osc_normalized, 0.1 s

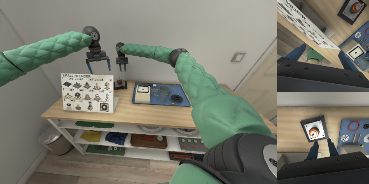R 999 -269 196, 1 0 -100, -28 -96 0, 30. L 798 -56 321, 0 0 -100, 0 -100 0, 110. Base. Camera 146 -38 597, 71 -34 -62, -42 -91 0

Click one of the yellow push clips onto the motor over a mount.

[-0.074, -0.158, 0.000, -0.002, -0.008, -0.014, 0.45, 0.001, -0.004, -0.001, 0.000, 0.000, 0.000, -1.00, 0.000, 0.000, 0.000]
